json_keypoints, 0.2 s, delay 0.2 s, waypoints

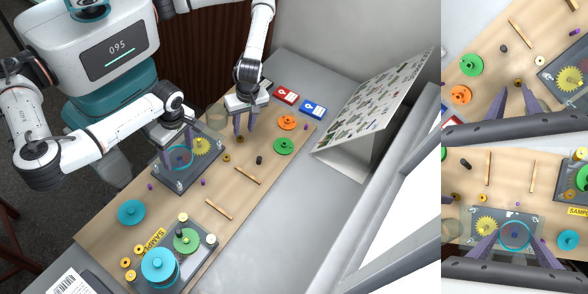R 369 -22 97, 0 0 -100, 8 -100 0, 88. L 433 211 59, 0 0 -100, -47 -88 0, 40. Base. Camera 820 -324 909, -38 42 -82, 73 68 0
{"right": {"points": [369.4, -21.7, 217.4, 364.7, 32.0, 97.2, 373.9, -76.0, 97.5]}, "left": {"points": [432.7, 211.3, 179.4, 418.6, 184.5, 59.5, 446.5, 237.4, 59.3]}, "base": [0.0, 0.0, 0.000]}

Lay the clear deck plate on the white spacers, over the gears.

{"right": {"points": [369.0, -21.9, 210.5, 364.8, 25.9, 90.4, 373.0, -69.9, 90.5]}, "left": {"points": [432.5, 211.0, 179.5, 418.3, 184.7, 59.5, 446.6, 237.4, 59.5]}, "base": [-0.4, 0.0, 0.000]}
